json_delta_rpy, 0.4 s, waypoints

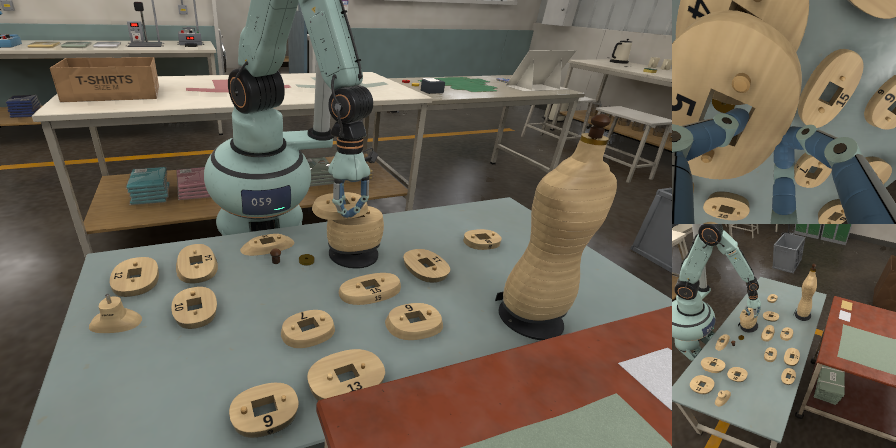R 332 154 181, 6 0 -100, 100 1 6, 19, tips 0 -40 146, 5 3 146, -5 3 146. Base. Camera 1143 -157 635, -82 29 -49, 31 95 3

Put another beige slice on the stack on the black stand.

{"arm": {"rotation": {"roll": 0.0, "pitch": 0.1, "yaw": 0.0}, "grip": 0.18, "thumb": {"thumb_x": 0.0, "thumb_y": 21.9, "thumb_z": -6.6}, "index": {"index_x": -24.3, "index_y": -14.3, "index_z": -20.8}, "middle": {"middle_x": 24.0, "middle_y": -13.5, "middle_z": -19.8}}, "base": {"forward": -19.4, "left": 45.9, "turn_left": -0.1}}
